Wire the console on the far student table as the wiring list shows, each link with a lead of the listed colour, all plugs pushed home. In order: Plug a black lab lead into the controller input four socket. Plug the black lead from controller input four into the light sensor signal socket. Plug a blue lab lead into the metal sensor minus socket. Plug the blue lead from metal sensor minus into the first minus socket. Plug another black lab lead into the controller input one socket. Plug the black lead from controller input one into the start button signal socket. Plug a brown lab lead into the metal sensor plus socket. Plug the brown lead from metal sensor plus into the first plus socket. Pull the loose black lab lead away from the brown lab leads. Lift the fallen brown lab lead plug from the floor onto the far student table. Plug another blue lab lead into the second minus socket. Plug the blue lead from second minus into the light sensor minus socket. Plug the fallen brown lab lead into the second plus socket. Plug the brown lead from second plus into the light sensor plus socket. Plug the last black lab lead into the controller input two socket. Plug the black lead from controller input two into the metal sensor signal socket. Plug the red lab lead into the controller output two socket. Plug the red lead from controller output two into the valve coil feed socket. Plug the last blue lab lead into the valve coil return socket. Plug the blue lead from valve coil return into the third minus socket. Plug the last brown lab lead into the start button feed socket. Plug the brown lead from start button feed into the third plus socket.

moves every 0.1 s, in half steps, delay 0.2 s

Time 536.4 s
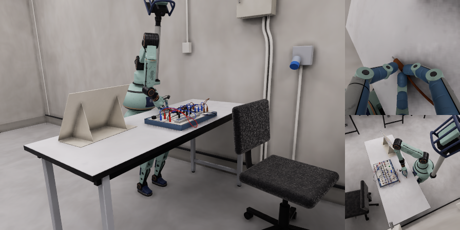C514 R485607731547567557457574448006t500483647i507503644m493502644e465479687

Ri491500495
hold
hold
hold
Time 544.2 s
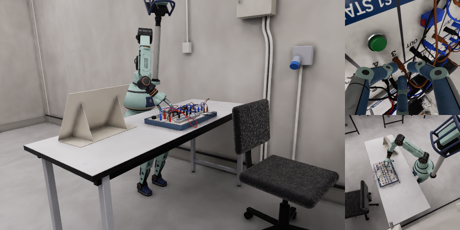C514 R496590647567574506573433510020t500483647i516509647m484509647e455470689

R484428501502498505500
R503406515505496512500
R526418550515490524500
R544446584523484534500
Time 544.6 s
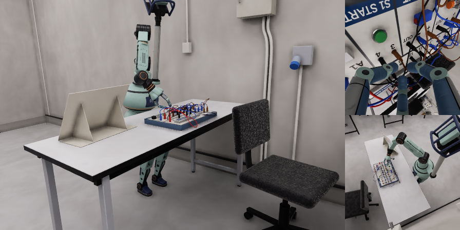C514 R491580647566575506575434510019t500483647i515509647m485509647e452462694

R554474603525480543500
R558490609521476545500
R559498612515474549500
R558500614507474551500
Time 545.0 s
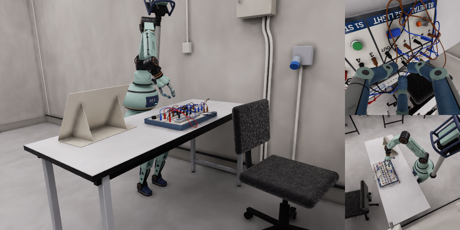C514 R499567663545586523587452510019t500483647i515509647m485509647e461450707

R558500617498472551500
R559500615491470547500
R558500617483466545500
R557500616474464541500
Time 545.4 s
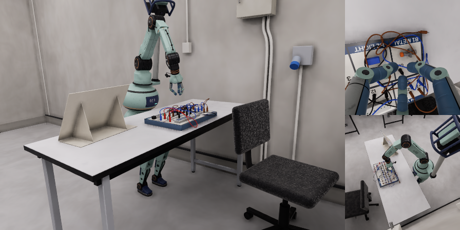C514 R509567685512594533595480523019t500483647i515509647m485509647e476446720

R557502616467464532500
R554508617464462526500
R548530611459462522500
R539556593458464519500
